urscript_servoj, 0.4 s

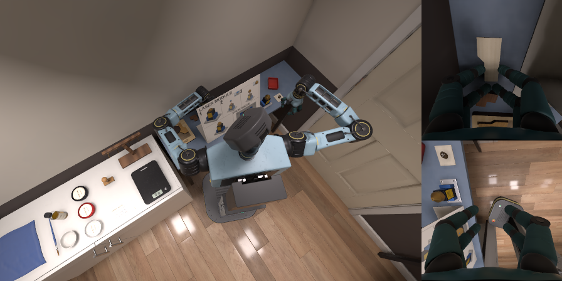R joints 55 96 -44 131 -81 96 16, 337 -354 204, 0 0 -100, -94 -35 0, 42, tips 19 -29 131, 19 29 131, -19 29 131, -19 -29 131. L joints 66 30 -81 87 -110 89 -97, 490 129 18, -3 6 -100, -88 -47 0, 19, tips 19 17 131, 19 -18 131, -19 -8 128, -19 8 128. Torso joints 679. Base. Camera -165 182 1206, 36 -6 -93, -17 -99 0
servoj([0.9590, 1.6696, -0.7703, 2.2794, -1.4059, 1.6762, 0.2833]) # right
rq_move(159) # right
set_thumb([0.019, -0.029, 0.131]) # right
set_index([0.019, 0.029, 0.131]) # right
set_middle([-0.019, 0.029, 0.131]) # right
set_ring([-0.019, -0.029, 0.131]) # right
servoj([1.1591, 0.5323, -1.4118, 1.5123, -1.9261, 1.5593, -1.6850]) # left
rq_move(212) # left
set_thumb([0.019, 0.017, 0.131]) # left
set_index([0.019, -0.018, 0.131]) # left
set_middle([-0.019, -0.008, 0.128]) # left
set_ring([-0.019, 0.008, 0.128]) # left
set_torso([0.679])
set_base([0.000, 0.000, 0.0000])

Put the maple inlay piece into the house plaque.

servoj([0.9590, 1.6704, -0.7703, 2.2801, -1.4057, 1.6756, 0.2832]) # right
set_index([0.019, 0.030, 0.131]) # right
servoj([1.1871, 0.5505, -1.3935, 1.5504, -1.9008, 1.5991, -1.6736]) # left
rq_move(245) # left
set_thumb([0.019, 0.011, 0.129]) # left
set_index([0.019, -0.008, 0.128]) # left
set_middle([-0.019, -0.007, 0.128]) # left
set_ring([-0.019, 0.007, 0.128]) # left
set_base([0.000, 0.000, -0.0005])
